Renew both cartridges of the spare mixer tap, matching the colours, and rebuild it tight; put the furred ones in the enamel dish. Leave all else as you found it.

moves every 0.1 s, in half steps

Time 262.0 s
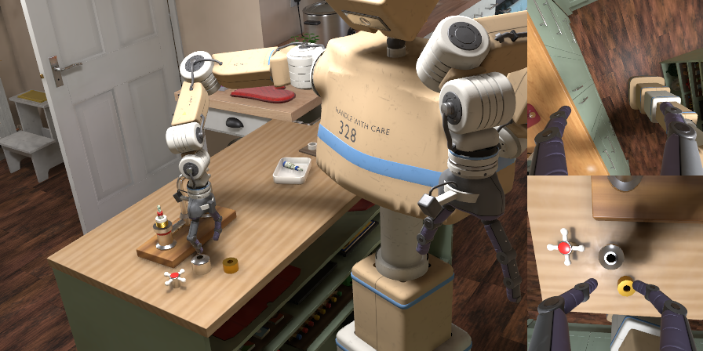C527 R439730614500600500555500583050t500466646i500533646e448628655 L557633430498600499440500580126t500575646i500426647e599567468

R436448553500486500500
R431444557500484500500
R427444557500484500500
R429444557500484500500
R430444556501484502500
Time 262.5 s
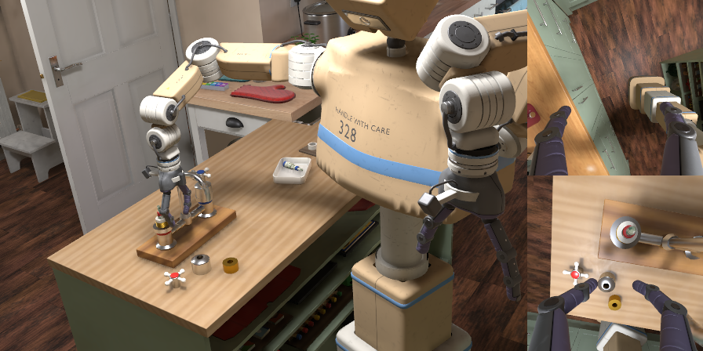C527 R419715629500600499543501590050t500466646i500533646e452621663 L557633430498600499440500580126t500575646i500426647e599567468

R433446556501486502500
R442452549503488501500
R456462536503490501500
R473474522501494502500
R489486509501496502500
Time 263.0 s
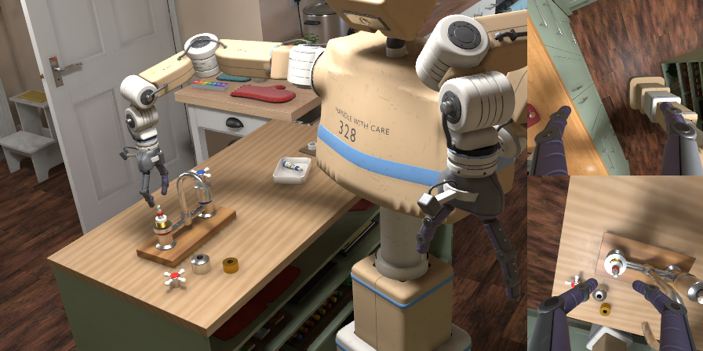C527 R407706638500600499535501594050t500466646i500533646e451618662 L557633430498600498440500580126t500575646i500426647e599567468

R499494503
hold
hold
hold
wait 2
R503508501t500502500i500496500
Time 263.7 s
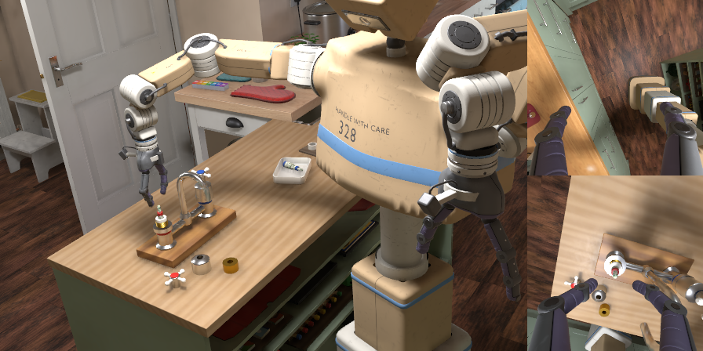C527 R406706638500600500534500594050t500466646i500533646e451618662 L557633430498600498440500580126t500575646i500426647e599567468

R503520501t500511498i500483497e495502487
R503534501t500505499i500493499
R503542501t500515497i500480495
R503550501t500496502i500507502
R502548499
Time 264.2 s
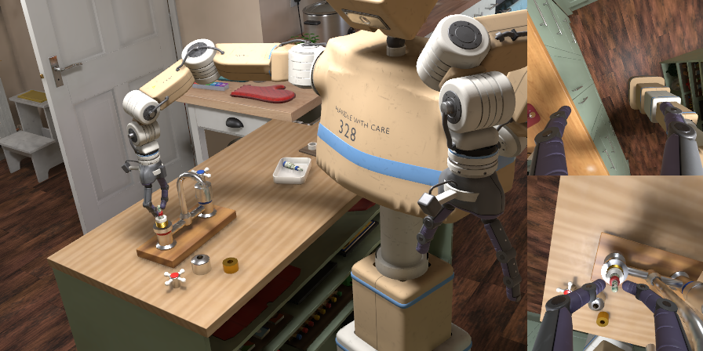C527 R406718639500600500534500594029t500475645i500521645e450621659 L557633430498600498440500580126t500575646i500426647e599567468

R504538500t500491502i500513503
R504524500
R503512501
hold
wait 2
Rt500505500i500495500
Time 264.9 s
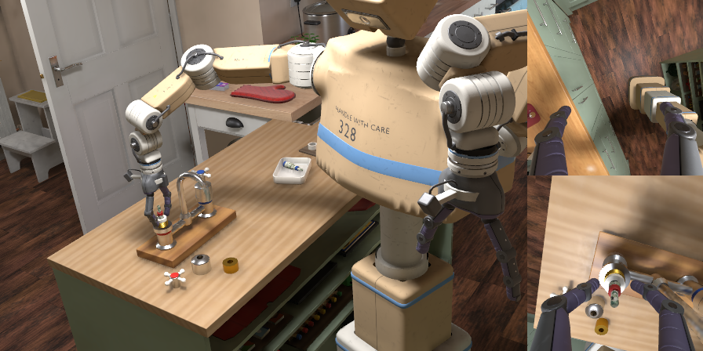C527 R406723639500600500534500594045t500469646i500530647e449624658 L557633430498600498440500580126t500575646i500426647e599567468

hold
Rt500505500i500495500
Rt500505500i500495500
Rt500505500i500495500
Rt500505500i500495500
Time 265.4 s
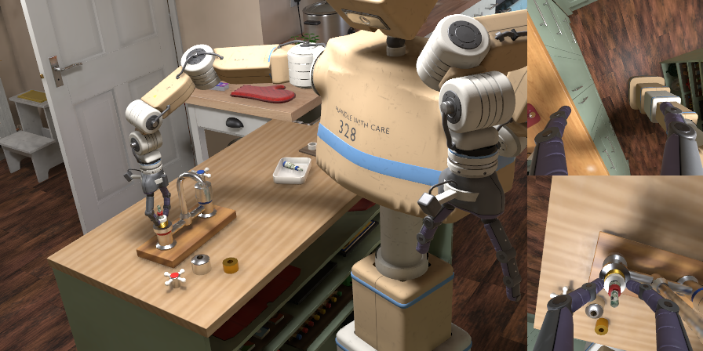C527 R406723639500600500534500594029t500477646i500523647e449624658 L557633430498600498440500580126t500575646i500426647e599567468

Rt500505500i500495500
Rt500501500i500499500
Rt500504499i500493498
Rt500508496i500487495
Rt500512496i500483494
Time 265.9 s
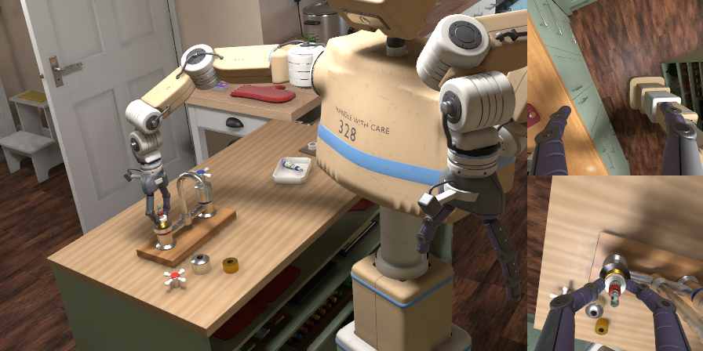C527 R406723639500600500534500594024t500479646i500520646e449624658 L557633430498600498440500580126t500575646i500426647e599567468

Rt500511496
R504492500t500511496
R504482500
R503474501
R503468501
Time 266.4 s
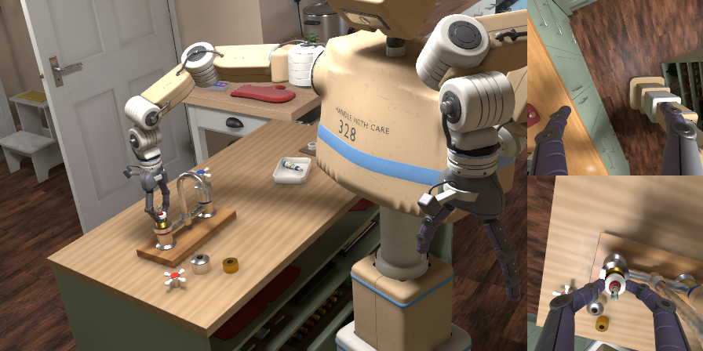C527 R406720639500600500534500594024t500480646i500520646e450623659 L557633430498600498440500580126t500575646i500426647e599567468

R504458500
R504446500
R503444501
R503454501
R503470498
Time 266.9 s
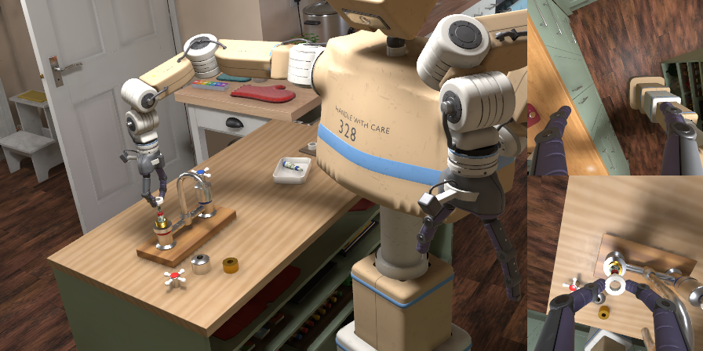C527 R406708639499600500534500594024t500480646i500520646e451618662 L557633430498600498440500580126t500575646i500426647e599567468

R503484498
hold
hold
hold
R503486505500504500500
R501478511500508500500
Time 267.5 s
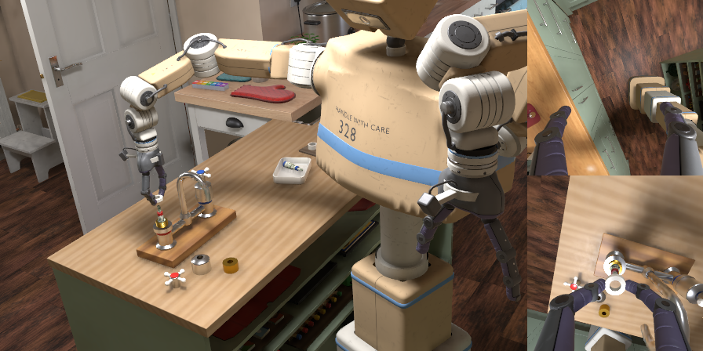C527 R406706639500600500535500594024t500480646i500520646e451617662 L557633430498600498440500580126t500575646i500426647e599567468

R499494531500512500500
R497518552500516500500
R494540570500520500500
R492552580500520500500
R492552576501518502500
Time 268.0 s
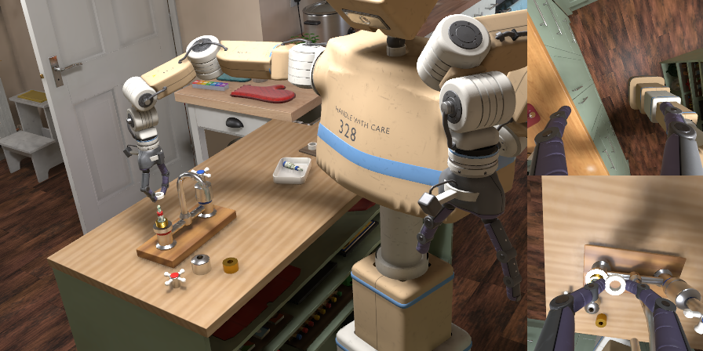C527 R404713653501600500549500587023t500480646i500520646e452621664 L557633430498600498440500580126t500575646i500426647e599567468

R493546568501518502500
R496532550501512502500
R499518531501508502500
R502506515
hold
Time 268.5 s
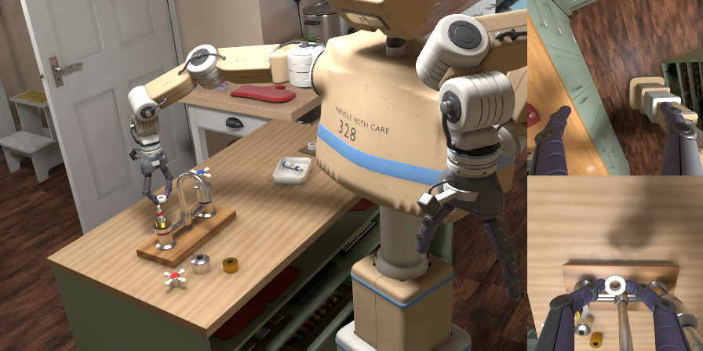C527 R403721665500600500557500582023t500480646i500520646e452626663 L557633430498600498440500580126t500575646i500426647e599567468

hold
R503496498
hold
hold
B498499496
B492497483
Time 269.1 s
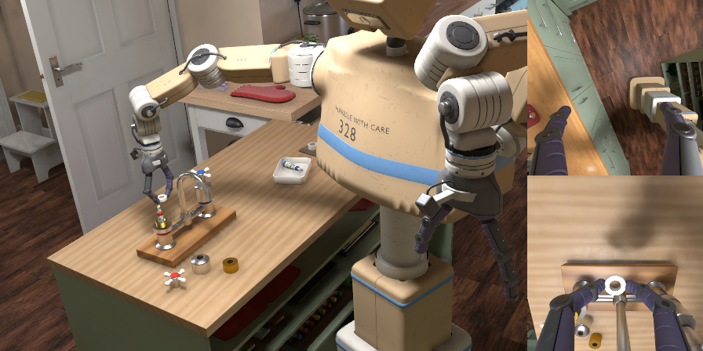C527 R404721667500600501558500581023t500480646i500520646e452626664 L555633430498600499441500581126t500575646i500426647e599567468

B484494466
B476491450
B471489439
B469488434
B470489437
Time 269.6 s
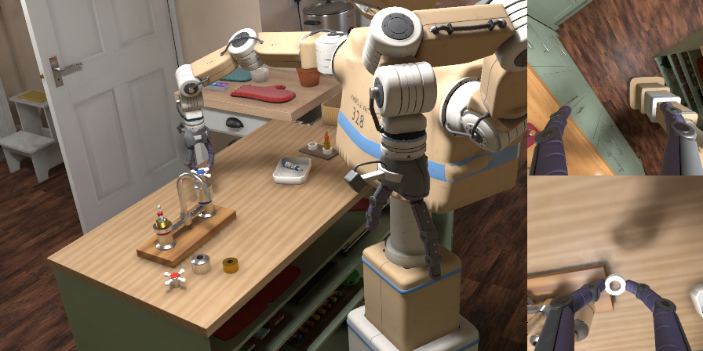C527 R434721709500600500573500568023t500480646i500520646e478626694 L536633448498600499458500591126t500575646i500426647e587566474

B474490445
R501494493500500500500 B480492458
R501494493 B489496476
B494497487
B494495483
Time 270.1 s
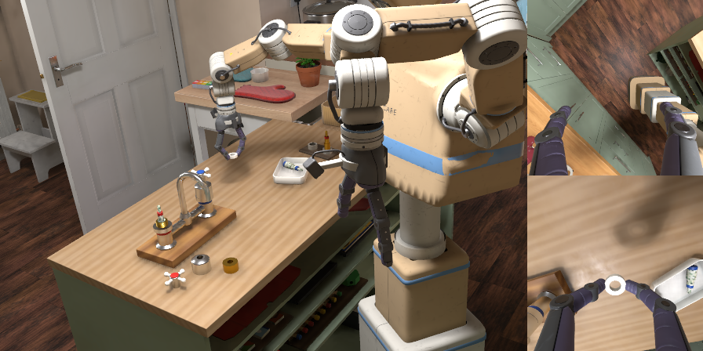C527 R453721729500600500580500559023t500480646i500520646e499626711 L525634457498600499469500595126t500575646i500426647e577567480

B488490467
B482485452
B478482441
B476481435
B476481435
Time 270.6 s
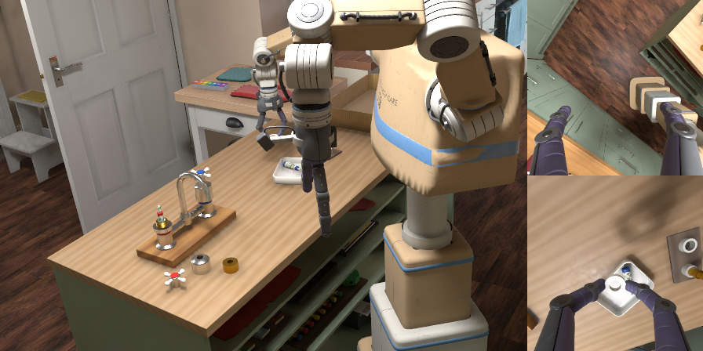C527 R491721763500600500591500542023t500480646i500520646e529626734 L508633482498600499488500599126t500575646i500426647e565566491

B479483443
B484487455
B489491470
hold
hold
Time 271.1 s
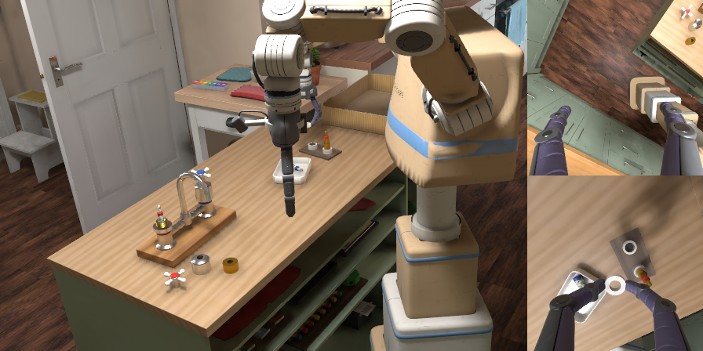C527 R516721778500600500595500531023t500480646i500520646e555626747 L499633498498600500500500600126t500575646i500426647e555567503

hold
hold
hold
R507498501
hold
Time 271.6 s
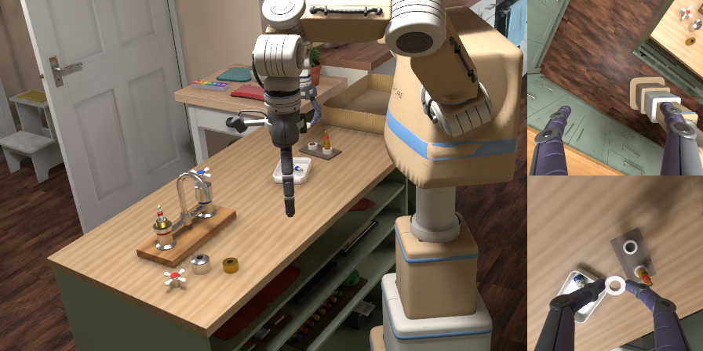C527 R516721778500600500595500531023t500480646i500520646e554626747 L499633497498600500500500600126t500575646i500426647e555567502

hold
hold
hold
R505496497
R515496498
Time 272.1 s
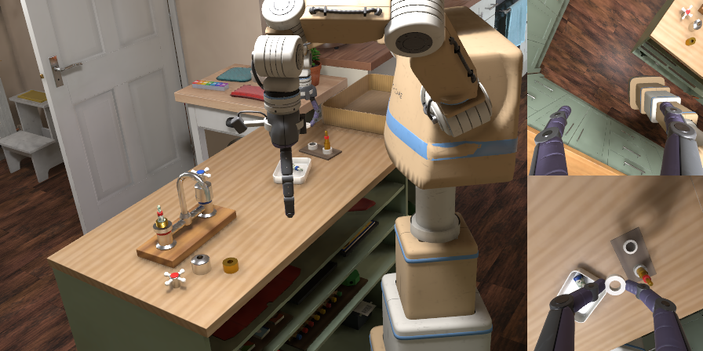C527 R516721777500600500595500531023t500480646i500520646e554626747 L499633497498600500500500600126t500575646i500426647e555567502

R530494499
R554492502
R575492503
R577498502500502500500
R567506501
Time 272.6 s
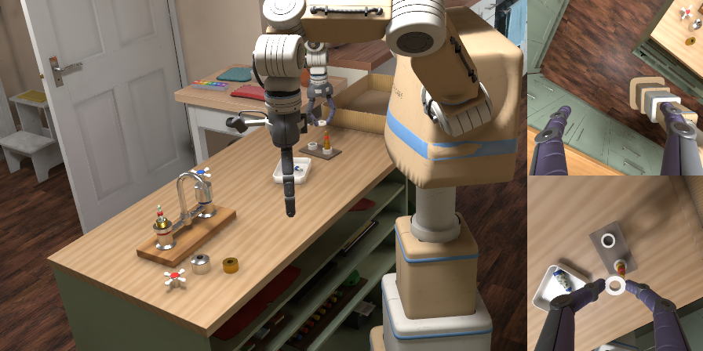C527 R531721779500600500595500530023t500480646i500520646e570624752 L499633497498600500500500600126t500575646i500426647e555567502

R544516500
R520520498
R505514497
hold
hold
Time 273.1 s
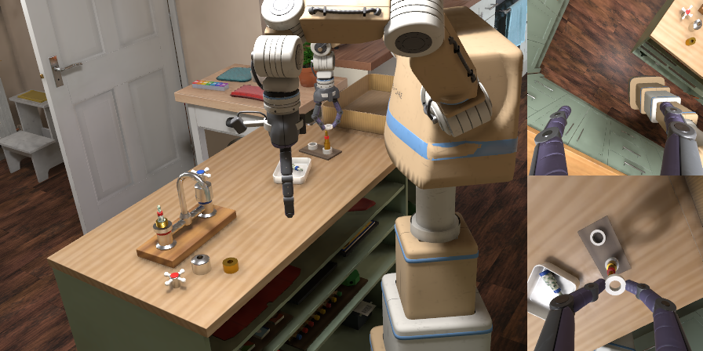C527 R535725779500600500595500530023t500480646i500520646e573625753 L499633497498600500500500600126t500575646i500426647e555567502

hold
hold
hold
R502496499
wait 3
R495504498
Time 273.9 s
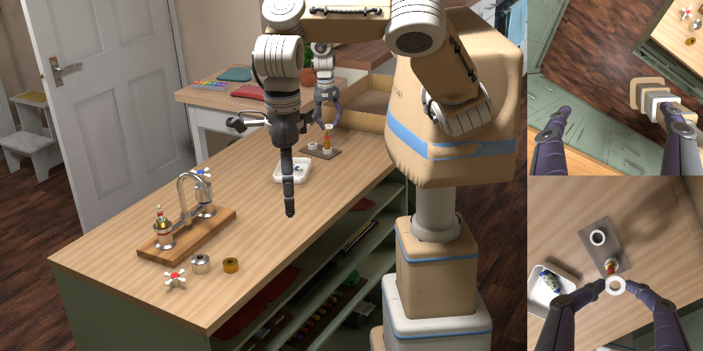C527 R535725779500600500595500530023t500480646i500520646e573625753 L499633497498600500500500600126t500575646i500426647e555567502

R487516498
R490526499
R497532499
R503532498
R502526496
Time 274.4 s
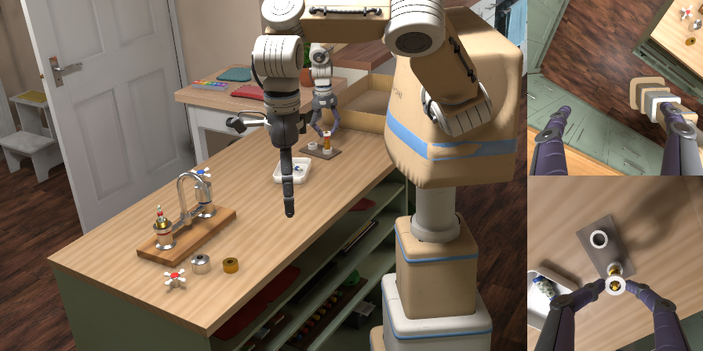C527 R533733779500600500595500530023t500480646i500520646e567628751 L499633497498600500500500600126t500575646i500426647e555567502

R502522499
R502522499
R502522496
R502520496
R503510498
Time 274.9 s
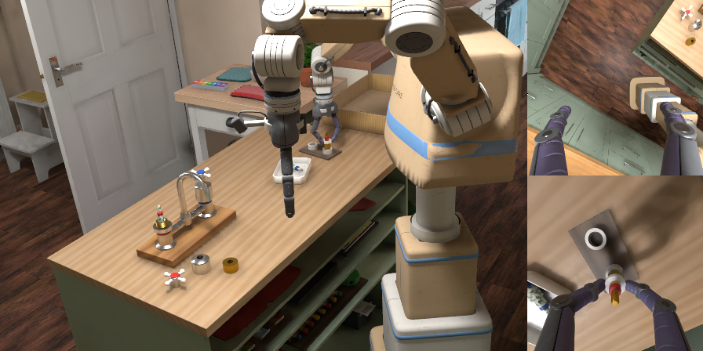C527 R533740779500600500595500530023t500480646i500520646e564632750 L499633497498600500500500600126t500575646i500426647e555567502

R502502499
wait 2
Rt500508498i500488496
Rt500503499i500496499
Rt500499500i500501500
Rt500497500i500503500
Rt500495500i500505500
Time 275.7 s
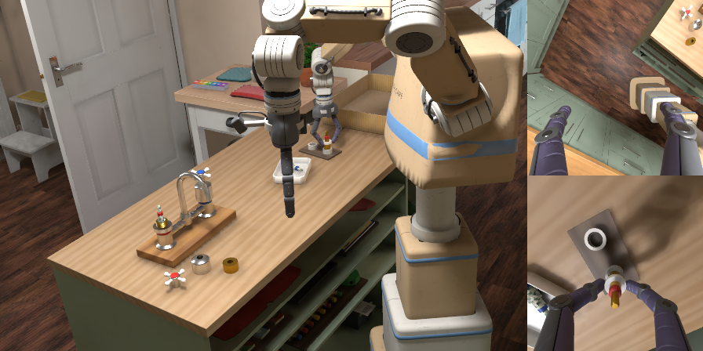C527 R533740779500600500595500530027t500478646i500522646e564632750 L499633497498600500500500600126t500575646i500426647e555567502

Rt500493500i500506500
Rt500496500
R502496496t500498500i500502500
R502492496
R501480497
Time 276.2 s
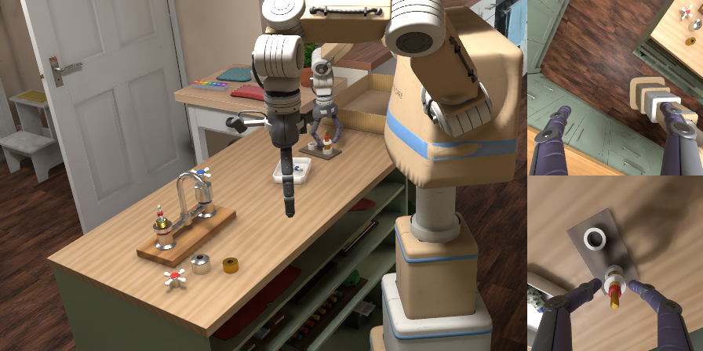C527 R533740779500600500595500530038t500472646i500527646e564632750 L499633497498600500500500600126t500575646i500426647e555567502

R502464499
R502442499500502500500
R501426497500510500500
R494424490500536500500
R482430480500564500500
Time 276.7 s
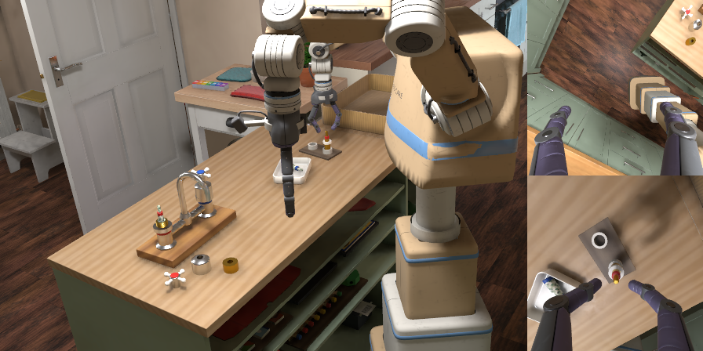C527 R533726779499600500598500519038t500472646i500527646e571625752 L499633497498600500500500600126t500575646i500426647e555567502

R467440470499582498500
R458444462497592499500
R452446456498592501500
R452444456500592500500
R452444456499594498500
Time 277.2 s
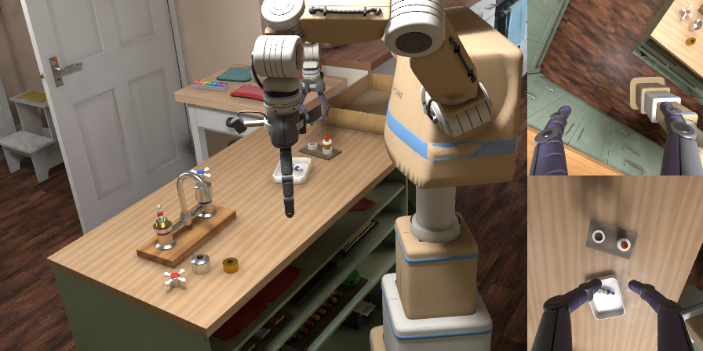C527 R521711769499600500582501443038t500472646i500527646e569622752 L499633497498600500500500600126t500575646i500426647e555567502

R452444456499594498500
R451446459500592500500e455476486 Le493500504
R453446458500592500500e453464483 Le493500504
R453444458500592500500e451458479
R455446457497590499500e452456476
